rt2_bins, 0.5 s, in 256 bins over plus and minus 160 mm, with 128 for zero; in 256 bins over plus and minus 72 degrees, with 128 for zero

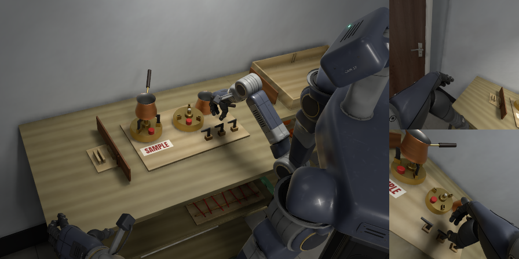R 407 -393 108, -2 -4 -100, 80 -60 1, 19, tips 15 30 124, 23 64 125, 6 65 125, -10 40 66, -21 39 59. L 520 311 269, 31 -72 -62, -95 -24 -20, 96, tips 15 12 123, 21 -106 124, 4 -106 125, -13 -107 122, -28 -104 102. Base. Camera 160 736 1052, 21 -72 -67, -93 -35 8

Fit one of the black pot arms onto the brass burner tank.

0 118 130 120 127 128 124 204 128 125 129 128 129 129 128 129 129 127 128 128 128 128 129 128 128 128 128 128 128 0 128 128 128 128 128 128 128 128 128 128 128 128 128 128 128 128 128 128
